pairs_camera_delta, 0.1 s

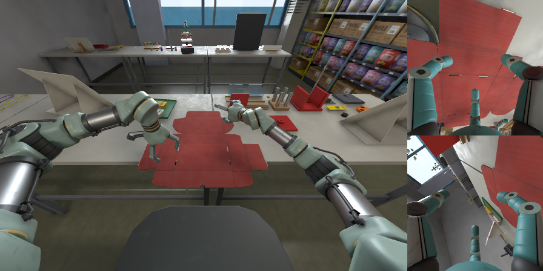R 115 -145 746, -41 -33 85, -72 68 -8, 97, tips 0 -60 147, 46 27 147, -48 28 147. L -174 58 597, 4 60 80, -67 -58 46, 96, tips 0 61 147, 47 -27 147, -45 -26 147. Base. Head 0 42. Camera 507, 0 -73 -68

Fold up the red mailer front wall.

R: position x=-2 y=+47 z=-41 rotation rx=-1.6 ry=-4.7 rz=-3.7 grip=-19 thumb thumb_x=+0 thumb_y=+8 thumb_z=+0 index index_x=-10 index_y=-6 index_z=+0 middle middle_x=+10 middle_y=-6 middle_z=+0 | L: position x=+25 y=-1 z=+7 rotation rx=-1.1 ry=+4.1 rz=+5.1 grip=-19 thumb thumb_x=+0 thumb_y=-9 thumb_z=+0 index index_x=-10 index_y=+6 index_z=+0 middle middle_x=+9 middle_y=+5 middle_z=+0 | base forward=+0 left=+0 turn_left=+0.0
